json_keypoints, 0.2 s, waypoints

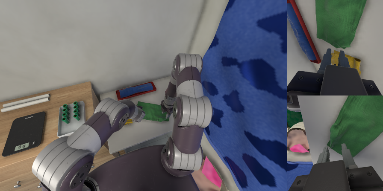R 355 -321 70, -1 1 -100, 98 19 -1, 36. L 438 -132 72, 54 -12 -83, -71 46 -53, 23. Base. Head -20 52. Camera 12 -28 828, 58 -21 -79, -34 -94 0
{"right": {"points": [356.1, -321.7, 189.7, 327.2, -325.9, 70.0, 382.0, -315.4, 69.4]}, "left": {"points": [372.5, -118.5, 172.0, 422.4, -122.6, 60.8, 453.0, -142.2, 83.5]}, "base": [0.0, 0.0, 0.000], "head": [-0.350, 0.908]}

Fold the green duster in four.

{"right": {"points": [369.9, -320.8, 204.9, 339.7, -326.1, 85.4, 395.3, -310.9, 84.6]}, "left": {"points": [378.7, -108.6, 197.5, 412.4, -118.7, 80.3, 449.1, -139.9, 102.4]}, "base": [0.1, 0.0, 0.000]}
